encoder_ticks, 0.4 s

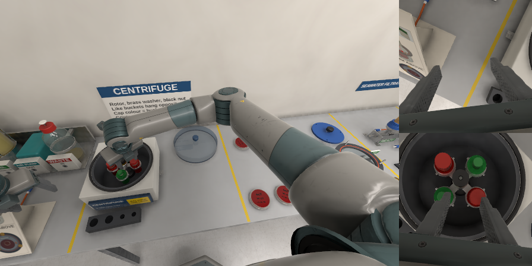R joints 78 4 -94 96 -123 77 67, 592 145 167, 32 17 -93, 47 -88 0, 54. L joints 88 75 -104 129 59 -75 -96, 511 432 199, 31 14 -94, 40 -92 0, 90. Torso joints 867. Base. Head -18 46. Camera 132 -20 743, 66 -22 -72, -31 -95 0
2932,2097,978,3142,654,2930,2816,54,3055,2897,861,3515,2721,1190,954,90,867,0,0,2048,1842,2571

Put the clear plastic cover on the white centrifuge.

2935,2263,984,3203,649,2916,2819,81,3055,2898,861,3515,2720,1191,952,90,867,0,0,2048,1843,2571
